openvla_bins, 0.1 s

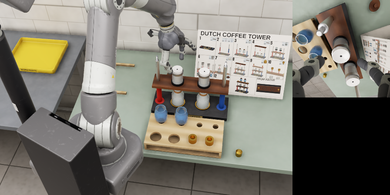R 125 -150 1718, 23 70 67, 55 -66 51, 71, tips 0 -49 176, 30 110 169, 0 46 178, -30 110 168. Base. Camera 1451, -7 -67 -74

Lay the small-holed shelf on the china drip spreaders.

113 123 126 129 133 135 153 128 128 128 128 130 127 128 128 128 128 129 127 128 128 128
